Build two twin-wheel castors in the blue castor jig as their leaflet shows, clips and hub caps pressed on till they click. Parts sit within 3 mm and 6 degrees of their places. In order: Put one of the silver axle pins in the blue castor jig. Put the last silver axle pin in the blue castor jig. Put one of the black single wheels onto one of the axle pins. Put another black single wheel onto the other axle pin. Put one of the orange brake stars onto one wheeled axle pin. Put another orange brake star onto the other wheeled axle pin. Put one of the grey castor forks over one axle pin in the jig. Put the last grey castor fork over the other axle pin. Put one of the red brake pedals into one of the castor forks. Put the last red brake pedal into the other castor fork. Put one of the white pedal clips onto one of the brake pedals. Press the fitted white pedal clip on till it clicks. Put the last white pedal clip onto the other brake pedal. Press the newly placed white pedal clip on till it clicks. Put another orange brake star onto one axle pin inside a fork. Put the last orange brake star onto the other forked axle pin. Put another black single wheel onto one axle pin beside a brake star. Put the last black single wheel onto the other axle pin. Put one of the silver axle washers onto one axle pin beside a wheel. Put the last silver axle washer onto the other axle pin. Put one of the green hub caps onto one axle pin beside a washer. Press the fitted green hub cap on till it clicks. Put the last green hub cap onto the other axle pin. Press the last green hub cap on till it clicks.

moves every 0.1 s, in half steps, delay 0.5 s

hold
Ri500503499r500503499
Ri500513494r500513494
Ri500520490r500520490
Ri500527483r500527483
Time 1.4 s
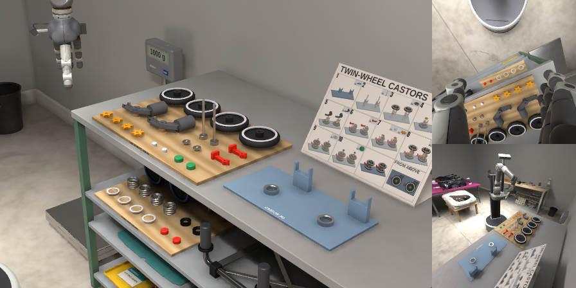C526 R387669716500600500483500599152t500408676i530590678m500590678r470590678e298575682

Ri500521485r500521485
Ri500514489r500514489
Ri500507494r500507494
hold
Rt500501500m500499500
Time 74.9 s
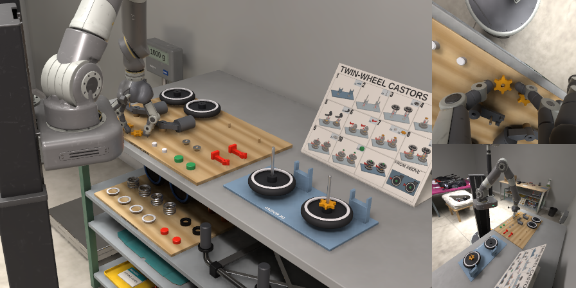C526 R437718717498600501407498536045t500465676i530625657m500533678r470619662e444563667

Rt500505500m500494500
Rt500505500m500494500
Rt500505500m500494499
Rt500505500m500494499
Rt500501500i500499501m500496499
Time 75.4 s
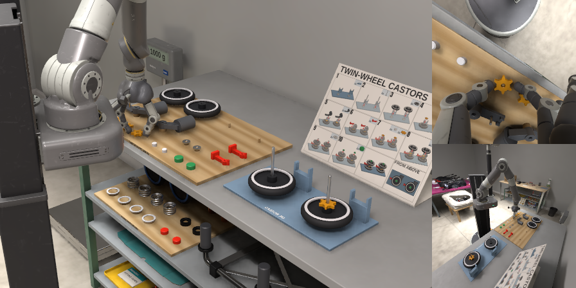C526 R437718717498600501407498536041t500466676i530625657m500531678r470620661e444563667

R500498500t500503499i500493506m500493498r500496503
R500486500r500493506
R503470497500504500500t500505499i500492506m500493498r500493506
R514450485500510500500i500492506r500497503
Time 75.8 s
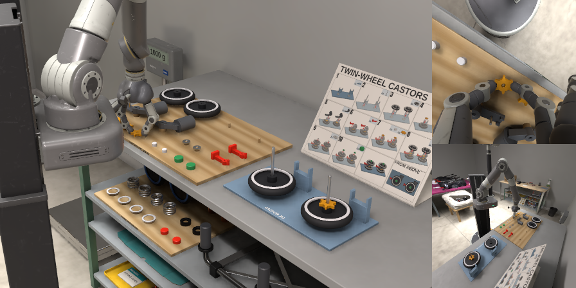C526 R437718717498600501407498536028t500472676i530625657m500524679r470624657e444563667

R530436473500516500500i500492506r500498501
R551438458500520500500i500492505
R567448444500522500500i500493504r500497502
R576462436500522500500i500495503r500494504
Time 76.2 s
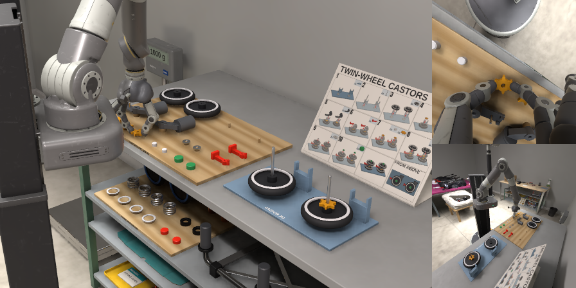C526 R437718717498600501407498536027t500472676i530621660m500522678r470621660e444563666

R579472432498522501500
R580478433498524501500
R582480433498524499500r500497502
R581482431498522499500
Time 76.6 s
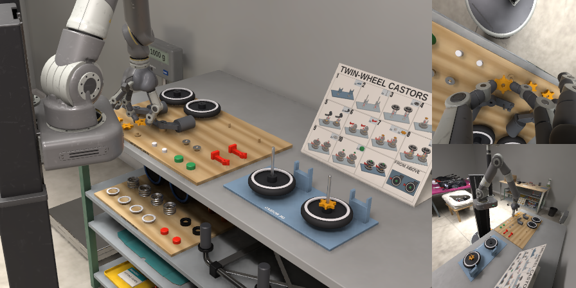C526 R444705711498600501411498546026t500473676i530611668m500522678r470614666e443554654

R580482433500522500500
R580482433500522500500
R581482431498522499500
R581482431498524499500
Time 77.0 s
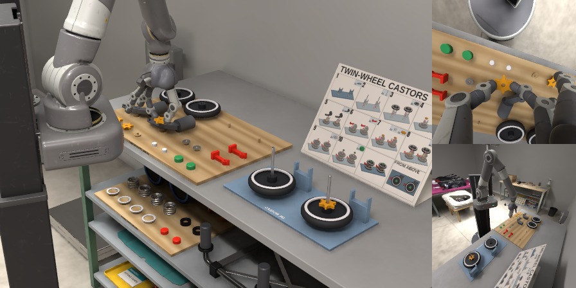C526 R459698698498600502419497559026t500473676i530606670m500522678r470609669e444549639

R580482433499524498500
R581482431498522499500
R580482433500522500500e511502484
R581484431500522500500
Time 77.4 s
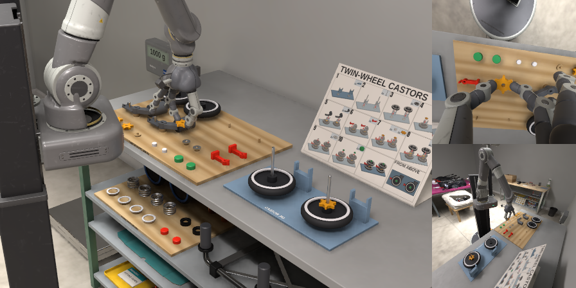C526 R478694681498600502432497573026t500473676i530606671m500522678r470607671e445547630

R580482433498522499500
R581482431498524499500
R581482431499524498500
R581482431499522498500
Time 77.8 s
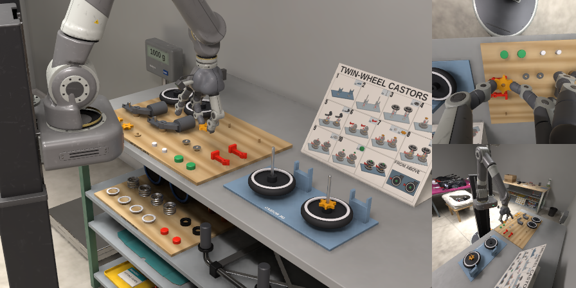C526 R496689666498600502446497584026t500473676i530606671m500522678r470607671e446546624

R580482433500522500500
R578486436500522500500
R570488440498520499500
R552498454498514499500
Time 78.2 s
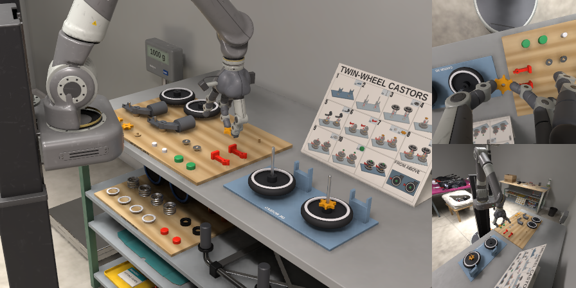C526 R514686651498600502462497592026t500473676i530606671m500522678r470607671e451548620

R533506472501510498500
R516506488501506498500
R505502497
hold
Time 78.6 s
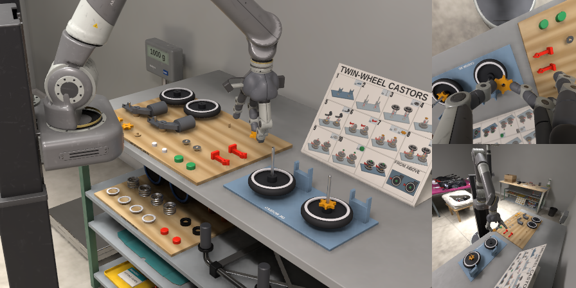C526 R530682638498600503476497597026t500473676i530606671m500522678r470607671e458551616

hold
R498508501494500498500
R498516501490500497500
R499522504492500498500
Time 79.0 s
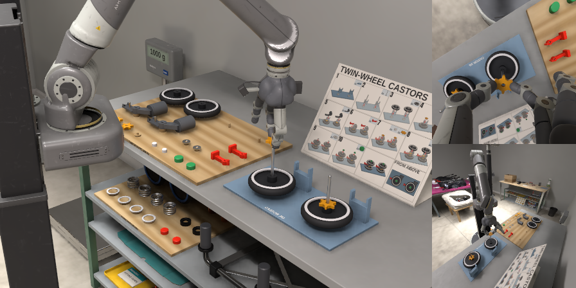C526 R540682629499600503486497599026t500473676i530606671m500522678r470607671e463553614

R500524500
R501532498
R500542500
R500556500
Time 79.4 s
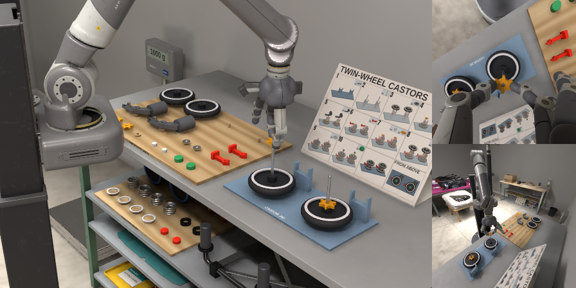C526 R540683629499600501486499599026t500473676i530606671m500522678r470606671e463554615

R500566500
R500562500500500500500
R500552500
R498536499
